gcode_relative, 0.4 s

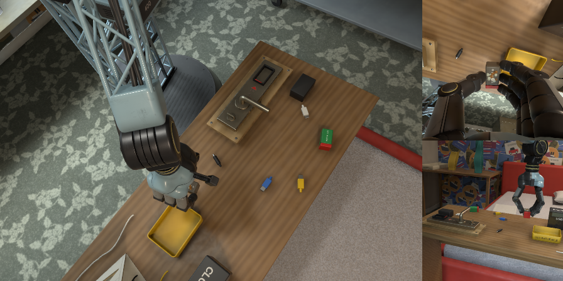R 517 -498 914, -1 1 -100, 3 -100 -1, 24, tips 0 -25 175, 30 22 178, 0 23 178, -30 22 178. Camera 742 -608 1626, -27 31 -91, 90 42 -13

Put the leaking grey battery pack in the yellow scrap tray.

G91 G1 X-7.6 Y-74.9 Z-20.9 A-0.5 B0.0 C-10.7 S9.5
